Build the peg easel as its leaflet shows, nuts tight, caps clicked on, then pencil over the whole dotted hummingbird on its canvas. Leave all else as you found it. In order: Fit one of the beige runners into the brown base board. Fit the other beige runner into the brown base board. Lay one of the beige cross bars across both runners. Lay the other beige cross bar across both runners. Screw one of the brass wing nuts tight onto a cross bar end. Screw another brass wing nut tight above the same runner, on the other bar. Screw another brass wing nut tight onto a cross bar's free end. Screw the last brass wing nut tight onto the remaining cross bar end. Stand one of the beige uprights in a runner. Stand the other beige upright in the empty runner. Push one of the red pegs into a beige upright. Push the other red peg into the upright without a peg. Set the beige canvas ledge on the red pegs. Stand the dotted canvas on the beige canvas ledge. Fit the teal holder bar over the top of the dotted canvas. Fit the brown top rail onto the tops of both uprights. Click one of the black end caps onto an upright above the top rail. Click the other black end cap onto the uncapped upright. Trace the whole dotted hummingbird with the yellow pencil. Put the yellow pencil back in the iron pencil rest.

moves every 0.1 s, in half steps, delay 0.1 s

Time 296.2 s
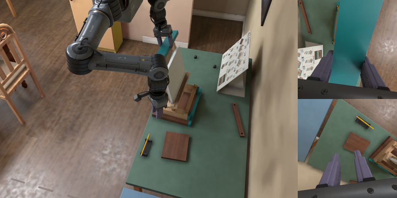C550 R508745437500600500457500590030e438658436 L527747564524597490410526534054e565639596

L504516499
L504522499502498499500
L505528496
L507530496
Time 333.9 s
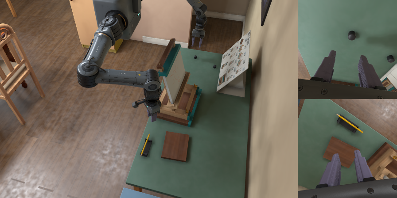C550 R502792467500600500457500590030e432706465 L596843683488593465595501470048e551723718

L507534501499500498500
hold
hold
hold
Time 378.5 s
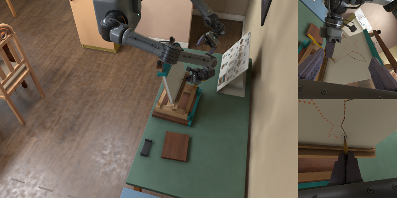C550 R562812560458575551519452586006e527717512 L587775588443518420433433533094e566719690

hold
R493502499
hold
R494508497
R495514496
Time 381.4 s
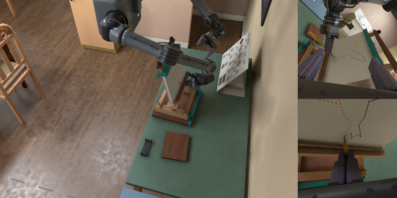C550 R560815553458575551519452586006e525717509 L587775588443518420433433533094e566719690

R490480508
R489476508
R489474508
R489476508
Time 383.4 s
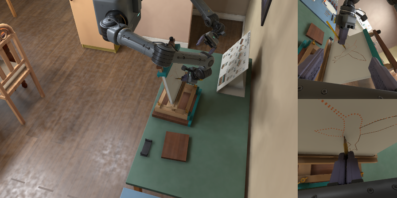C550 R552797547458575551519452586006e517705495 L587775588443518420433433533094e566719690

R489484501
R491486500
R491492500
R493498499
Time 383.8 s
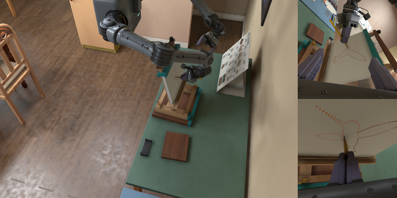C550 R551794547458575551519452586006e516704493 L587775588443518420433433533094e566719690

R493500495
R490502490
R488500482
R486500478
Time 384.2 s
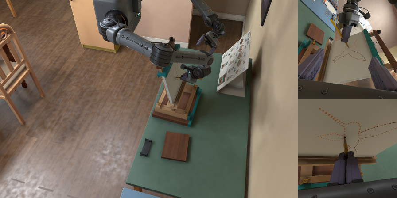C550 R551794545458575552519452585006e515703492 L587775588443518420433433533094e566719690

R487500480
R488502482
R489508481
R489512476
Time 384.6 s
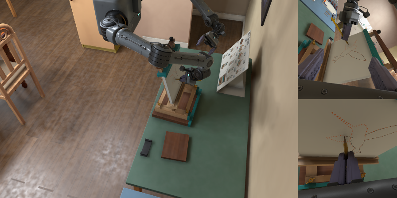C550 R549794541458575552519452585006e513703490 L587775588443518420433433533094e566719690

R488516474
R487516473
R489516476
R490512482
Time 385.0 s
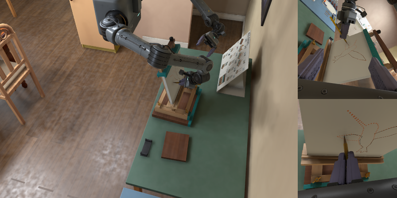C550 R548796536458574552519452585006e512703489 L587775588443518420433433533094e566719690

R493508492
R496506500
R498506508
R501506513
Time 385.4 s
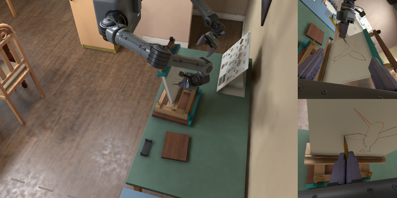C550 R547797534457574551519452586006e512704489 L587775588443518420433433533094e566719690

R501506513
hold
hold
hold
R498506508
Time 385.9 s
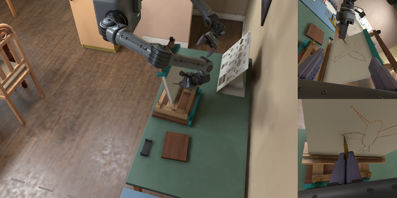C550 R548798535457575551519452586006e513704490 L587775588443518420433433533094e566719690

R501510515
R504512520
R506510524
R506506528
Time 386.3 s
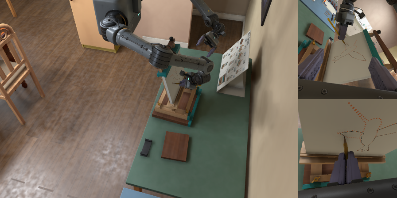C550 R549799537457575551519452586006e514705492 L587775588443518420433433533094e566719690

R505502529
R506502531e508498511
R506502531
R504500528
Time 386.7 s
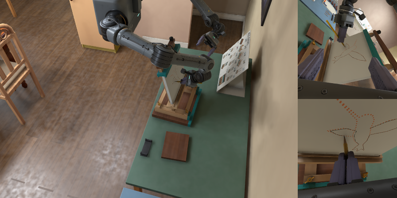C550 R551799543457575551518452586006e516706494 L587775588443518420433433533094e566719690

R503502521
hold
R497500506
R494496501
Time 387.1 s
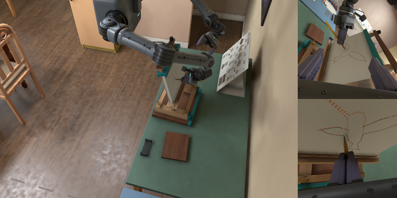C550 R553799546457575551518452586006e518706496 L587775588443518420433433533094e566719690

R490492499
R489488497
R488484500
R489484501
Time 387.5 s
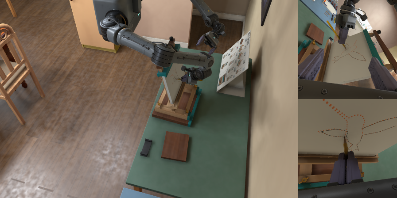C550 R552797546458575551519452586006e516705494 L587775588443518420433433533094e566719690

R489484501
R488480500
R488478500
R487482498
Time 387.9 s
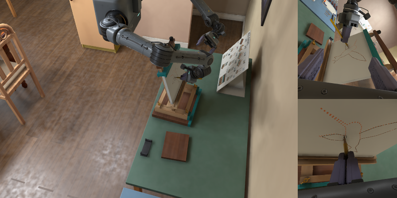C550 R551793546458575551519452586006e515703492 L587775588443518420433433533094e566719690

R487484498
R487484498
R489484497
R489488497
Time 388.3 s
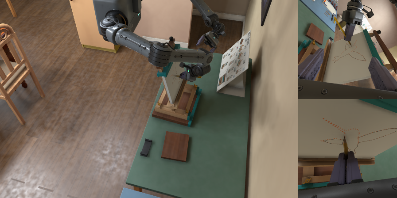C550 R549789545458575551519452586006e513701490 L587775588443518420433433533094e566719690

R490492494
R487492489
R484490484
R482490480
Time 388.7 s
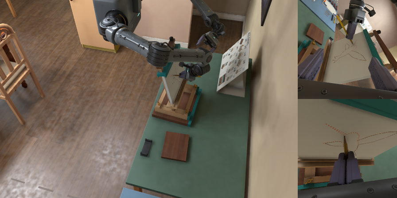C550 R548787543458575551519452586006e511700488 L587775588443518420433433533094e566719690

R482490480
R483488482
R482488480
R484490479
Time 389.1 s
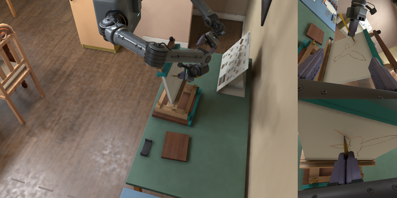C550 R545784539458575552519452585006e508698486 L587775588443518420433433533094e566719690

R485490481
R486490483
R489492488
hold
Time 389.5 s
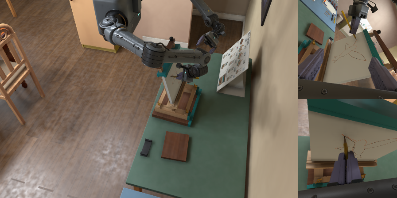C550 R543782535458575552519452585006e505696483 L587775588443518420433433533094e566719690

R496502500
R499506507
R503508514e510500510
R506510524e511504508
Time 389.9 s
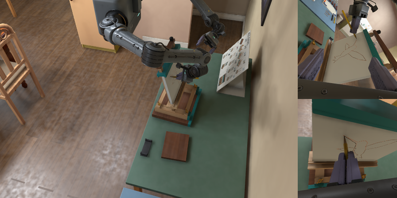C550 R543782535457575551519452586006e506696484 L587775588443518420433433533094e566719690

R507512526e512506509
R510512526
R508514527
R507512526
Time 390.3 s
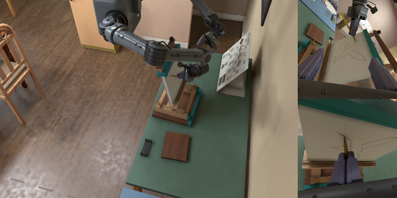C550 R545784539457575551518452586006e509696486 L587775588443518420433433533094e566719690

R509512525
R508512523
R506510519
hold
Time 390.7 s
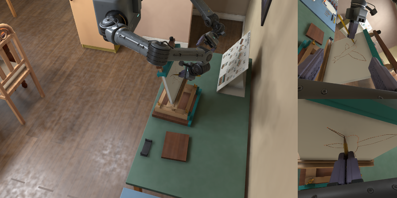C550 R548786544457575551519452586006e512698489 L587775588443518420433433533094e566719690

R497502506
R497498506
R496496509
R497492511
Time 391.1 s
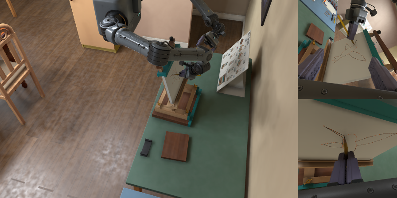C550 R548786545458575551519452586006e512699489 L587775588443518420433433533094e566719690

R498490513
R499492519
R502496524
R503500521
